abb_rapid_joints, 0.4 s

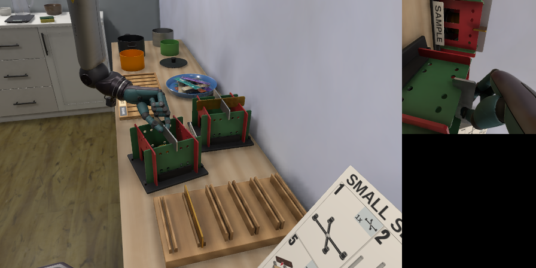R joints -28 73 6 105 67 -73 -70, 504 59 126, 20 -82 -53, 98 18 9, 0, tips 15 38 124, 16 57 125, 6 45 63, -10 42 56, -22 42 51. Torso joints 868. Camera 365 -628 553, 28 79 -54, 95 -32 3
MoveAbsJ [-28.2,72.8,6.5,104.8,67.5,-72.9,-69.8], vmax, fine, tool0;
g_MoveTo 0.0;
Set_thumb [14.8,38.4,124.1];
Set_index [16.1,56.6,125.3];
Set_middle [6.3,44.9,62.7];
Set_ring [-10.0,42.1,56.0];
Set_little [-21.9,42.0,50.8];
Set_torso [868.4];

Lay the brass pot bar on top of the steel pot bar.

g_MoveTo 4.8;
Set_thumb [14.9,32.4,124.2];
Set_index [15.2,61.6,125.5];
Set_middle [6.3,42.0,69.7];
Set_ring [-10.0,40.8,62.4];
Set_little [-21.9,39.6,55.1];
